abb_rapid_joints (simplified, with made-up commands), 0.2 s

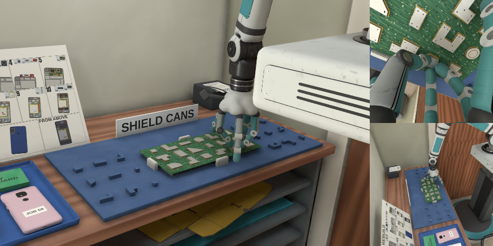R joints 23 53 111 0 15 97, 478 -178 45, 0 0 -100, -51 -86 0, 12, tips 0 -13 145, 95 -31 142, 9 11 146, -9 11 146, -96 -31 142. Torso joints 888. Base. Camera -129 623 474, 66 -66 -36, -69 -72 5
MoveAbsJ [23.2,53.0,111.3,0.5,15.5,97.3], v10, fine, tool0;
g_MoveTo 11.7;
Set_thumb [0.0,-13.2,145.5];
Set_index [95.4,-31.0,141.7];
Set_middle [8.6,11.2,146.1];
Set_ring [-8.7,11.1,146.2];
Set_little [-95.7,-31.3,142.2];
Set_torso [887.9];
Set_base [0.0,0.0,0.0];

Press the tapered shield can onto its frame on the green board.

MoveAbsJ [23.1,54.4,110.5,0.5,14.9,97.6], v30, fine, tool0;
g_MoveTo 0.0;
Set_thumb [0.0,-10.4,143.9];
Set_index [96.1,-31.0,140.9];
Set_middle [6.5,8.9,144.0];
Set_ring [-6.7,9.0,144.9];
Set_little [-96.9,-31.3,141.1];
Set_base [0.2,-0.1,0.0];
